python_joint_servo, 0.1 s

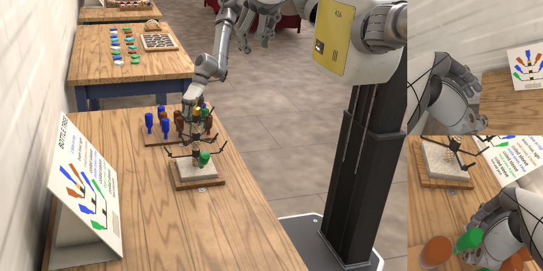R joints 55 72 -103 114 11 -18 64, 525 -257 850, 0 0 -100, 71 71 0, 28, tips 14 26 134, 26 69 135, 7 71 135, -11 43 71. L joints 104 101 -76 109 -89 80 -120, 529 382 1345, 7 -16 -99, -91 -42 0, 39, tips 14 -23 134, 26 -78 136, 7 -78 136, -11 -43 71. Torso joints 811. Base. Camera 825 1168 1577, -20 -85 -48, -97 22 1
right.servo_j([0.967, 1.252, -1.796, 1.986, 0.194, -0.309, 1.115])
right.gripper.move(0.028)
right.move_thumb(0.014, 0.026, 0.134)
right.move_index(0.026, 0.069, 0.135)
right.move_middle(0.007, 0.071, 0.135)
right.move_ring(-0.011, 0.043, 0.071)
left.servo_j([1.819, 1.771, -1.319, 1.905, -1.560, 1.395, -2.089])
left.gripper.move(0.039)
left.move_thumb(0.014, -0.023, 0.134)
left.move_index(0.026, -0.078, 0.136)
left.move_middle(0.007, -0.078, 0.136)
left.move_ring(-0.011, -0.043, 0.071)
torso.move(0.811)
base.move(0.000, 0.000, 0.000)

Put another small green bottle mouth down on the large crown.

right.gripper.move(0.012)
right.move_thumb(0.015, 0.035, 0.133)
right.move_index(0.025, 0.070, 0.135)
right.move_middle(0.007, 0.068, 0.135)
right.move_ring(-0.011, 0.043, 0.068)
left.move_ring(-0.011, -0.044, 0.071)
